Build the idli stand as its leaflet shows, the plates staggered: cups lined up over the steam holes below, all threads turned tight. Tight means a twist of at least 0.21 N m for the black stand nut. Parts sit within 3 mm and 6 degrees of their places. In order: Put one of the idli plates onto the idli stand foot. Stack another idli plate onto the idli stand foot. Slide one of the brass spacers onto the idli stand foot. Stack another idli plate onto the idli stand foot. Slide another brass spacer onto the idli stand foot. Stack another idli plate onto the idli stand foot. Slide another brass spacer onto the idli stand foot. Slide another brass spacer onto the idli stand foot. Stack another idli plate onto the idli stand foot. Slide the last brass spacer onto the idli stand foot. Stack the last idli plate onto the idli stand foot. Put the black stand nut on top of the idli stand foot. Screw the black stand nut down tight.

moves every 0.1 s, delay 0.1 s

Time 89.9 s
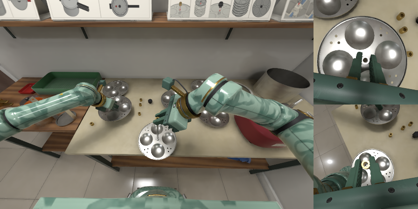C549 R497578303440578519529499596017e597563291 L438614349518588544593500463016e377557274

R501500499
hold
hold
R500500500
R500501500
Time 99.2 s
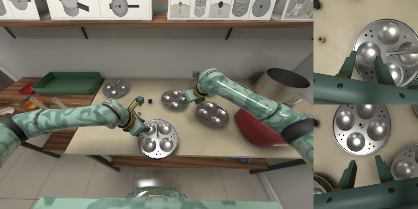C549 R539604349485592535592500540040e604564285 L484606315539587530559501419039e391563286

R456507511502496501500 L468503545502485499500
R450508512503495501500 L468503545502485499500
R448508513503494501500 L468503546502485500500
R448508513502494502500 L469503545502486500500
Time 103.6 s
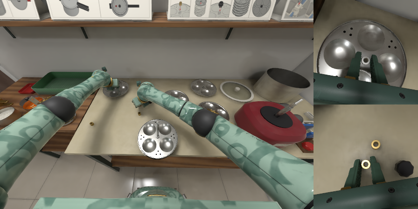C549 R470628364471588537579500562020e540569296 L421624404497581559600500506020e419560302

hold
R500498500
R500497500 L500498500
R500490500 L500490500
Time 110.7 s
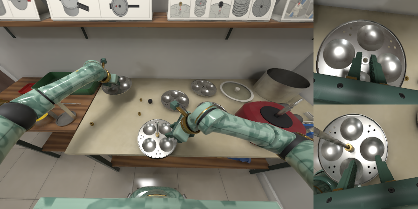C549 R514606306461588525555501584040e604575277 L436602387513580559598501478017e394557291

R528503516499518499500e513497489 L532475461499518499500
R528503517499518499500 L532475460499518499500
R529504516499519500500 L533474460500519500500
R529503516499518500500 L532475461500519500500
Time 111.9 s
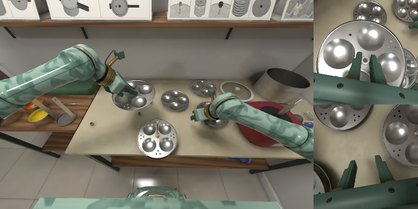C549 R551610328491591540599503516040e617568268 L476574335550581531552501415017e385547288

R529503515499518500500 L535497454500519500500
R529503515499518500500 L534499454500519500500
R529503515499518499500 L533500455500517500500
R529503514499518499500 L530500459500516500500
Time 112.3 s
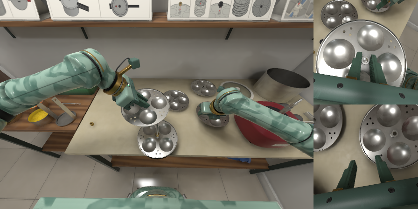C549 R563612334501592539599503490040e619566267 L490572316556581517528501404017e391547292

R528502514499518499500 L521504470499512500500
R529502514499519499500 L513509482499507499500
R527503513499518500500 L505512492500503499500
R525502512499516500500 L501513497
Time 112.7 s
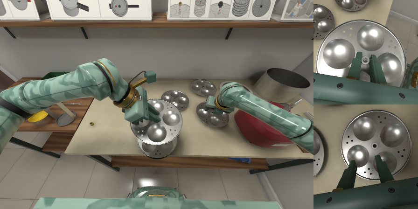C549 R576613341513593535593501463040e618565269 L500575303558581507511500401017e398550297

R518501509499511499500 L500508499
R510500505500506499500
hold
hold
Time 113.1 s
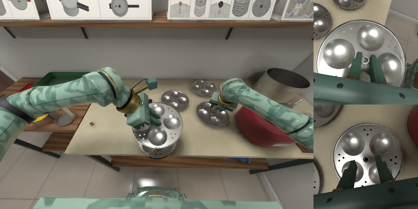C549 R584614345519593531585500447040e618564270 L500578302559581506510500401017e398553296

L500499500
hold
R500501500
R500510502 L500500501
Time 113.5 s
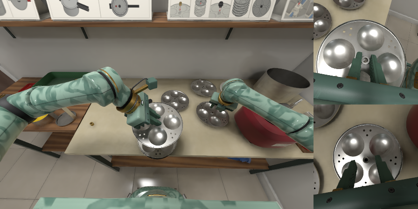C549 R584614345519593531585500447040e618564270 L500578302559581506510501401017e398552296

R500518504 L500501503
R500520503 L500503502
R501517502 L500504500
R500515500 L500505499
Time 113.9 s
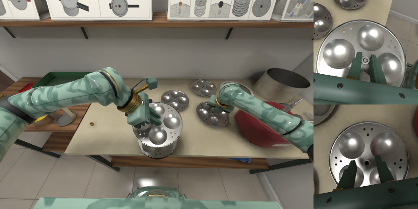C549 R584622346519593531585500447040e616567270 L500579303559581506510500401017e398553295

R500512500 L500506499
R500507500 L500507500
R500502500500500500460 L500507500
L500507500
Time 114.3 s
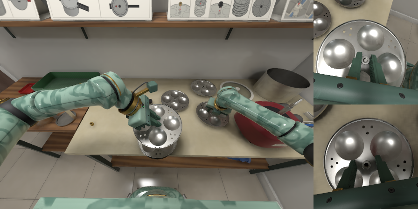C549 R584626346519593531585500447040e615569270 L501582303559581507510501401017e398555295

L500508499
R500500500
R500498500
R500491500 L500501500
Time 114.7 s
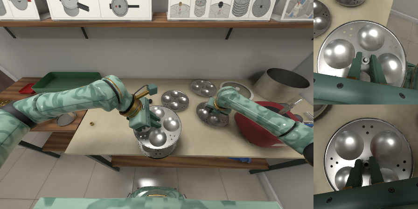C549 R584625346519593531585500447017e615569270 L501584303559581507510501401017e398557294

R500482500
R500474499
R500473499
R500482499
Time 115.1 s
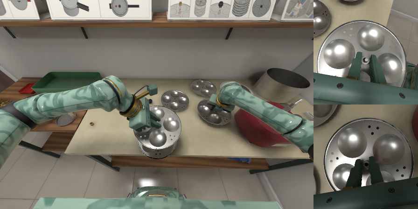C549 R584618346519593531585500447017e616566270 L501585303559581506510501401017e398557294

R500492500
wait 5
L499499499
hold
hold
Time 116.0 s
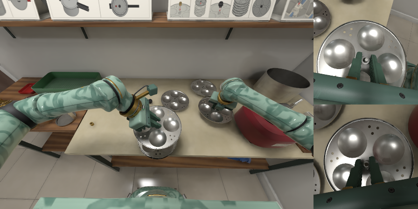C549 R584615346519593531585500447017e617565271 L500585303559581506510501401017e398557294

hold
L500510500
L500522500
L499533500
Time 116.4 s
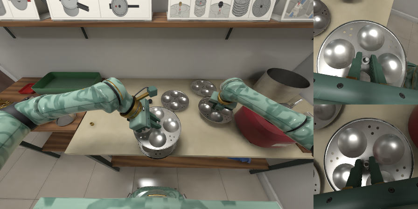C549 R584615346519593531585500447017e617565271 L500588303559581506510500401017e398558293

L499538500
L499535500
L499528500
L499518500
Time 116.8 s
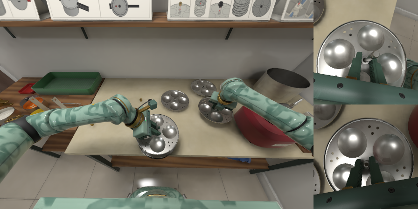C549 R584615346519593531585500447017e617565271 L500603303559581506510500401017e398567288

L499510500500500500522
L500504500
L499504500500500501500
hold
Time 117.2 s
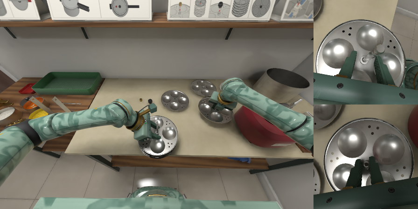C549 R584615346519593531585500447017e617565271 L501606304559580506510500400039e397570287

L499502500
L498492500
L495481500500499501500
L483477503500494502500
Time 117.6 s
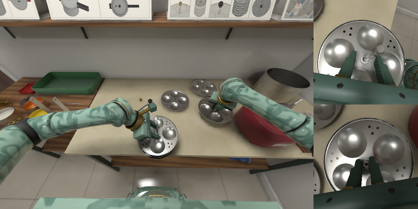C549 R584615346519593531585500447017e617565271 L500605303559581506510500401039e397569287

L472482509499490502500
L469487525498487503500
L472491540498485503500
L476500547499484504500
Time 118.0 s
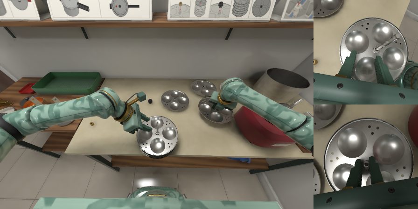C549 R584615346519593531585500447017e617565271 L489597311554583514526499403039e390562286

L477510548499484504500
L478520545499485504500
L478528542499486504500
L480533538499486503500
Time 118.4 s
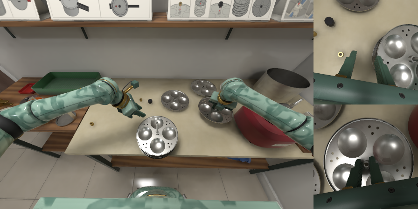C549 R584615346519593531585500447017e617565271 L479602331545586523547499412039e389559286

L483532534499488503500
L487525524500491502500
L492517515500494502500
L497508507500497501500
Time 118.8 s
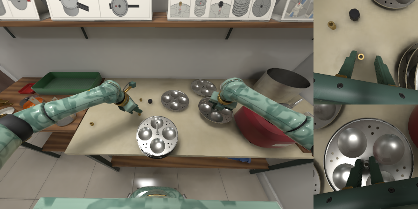C549 R584615346519593531585500447017e617565271 L472614344538588528560500420039e392563286

L499502502
hold
hold
L501510499
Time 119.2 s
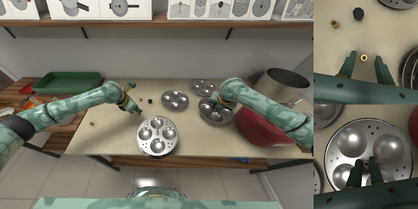C549 R584615346519593531585500447017e617565271 L472615345537588529561500421039e393564287

L501520499
L501522500
L501519500
L500515499
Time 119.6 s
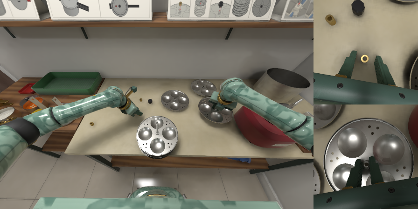C549 R584615346519593531585500447017e617565271 L472623345537588529561500421039e394567286

L500512499
L500507500
hold
L500500499
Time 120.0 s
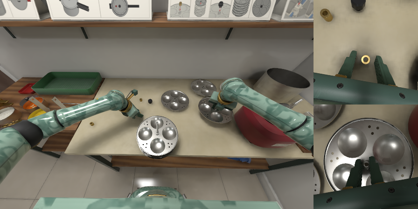C549 R584615346519593531585500447017e617565271 L473627345537588529561500421039e396570285

L500500499501500500461
hold
hold
hold
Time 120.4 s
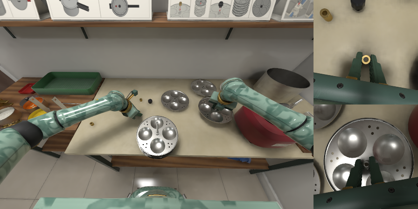C549 R584615346519593531585500447017e617565271 L473628345537588530561500421017e395570285

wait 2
L499496499
L500489499
L500482500
L500476500
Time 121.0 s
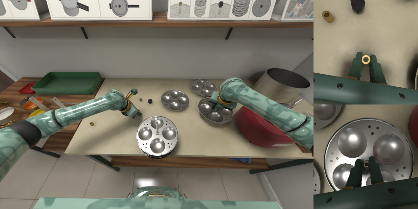C549 R584615346519593531585500447017e617565271 L473625345537588530562500421017e395569285

L500473500
L500482499
L500493499
hold
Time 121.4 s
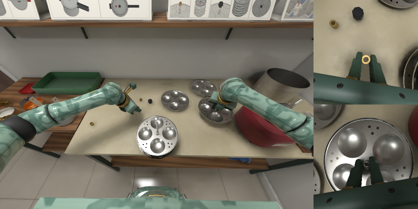C549 R584615346519593531585500447017e617565271 L472616345537588530562500421017e393565287

hold
L504492494500501500500
L508483487500503500500
L514472479500505500500
L518465472499507500500
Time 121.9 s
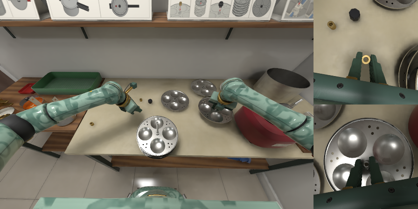C549 R584615346519593531585500447017e617565271 L474613342538588529560501420017e393563287

L520461469499508500500
L521461468500508500500
L521460468500508500500
L521460468499509500500
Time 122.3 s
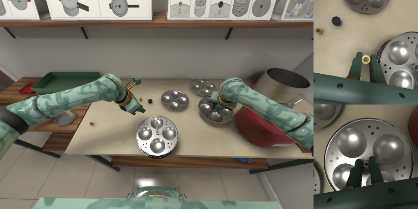C549 R584615346519593531585500447017e617565271 L481600332540588525553500415017e393557290

L521461468499508500500
L521462467499507500500
L522467467500508500500
L522474467500508500500
